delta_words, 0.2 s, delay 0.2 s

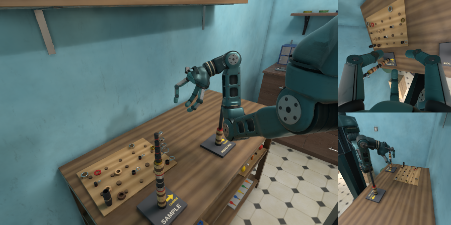R 54 341 675, -49 85 -18, 87 49 -4, 59, tips 0 -38 153, 33 19 152, -33 19 153. Base. Camera 625, -2 49 87, 100 3 0

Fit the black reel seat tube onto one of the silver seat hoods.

R left 78 down 32 near 51 tipnear 1 ccw 8 tipleft 1 open 1t500500500i500500500m500500500 B500500500
